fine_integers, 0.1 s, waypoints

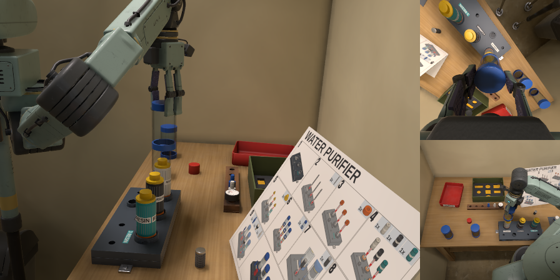R 518 -32 267, 0 0 -100, -55 84 0, 56. Base. Camera 437 -935 459, 20 94 -29, 98 -20 4
51843,-3182,26743,-8976,30095,23,5586,0,0,0

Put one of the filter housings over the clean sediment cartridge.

51513,-3811,25569,-9483,29901,21,4673,-26,-2,0
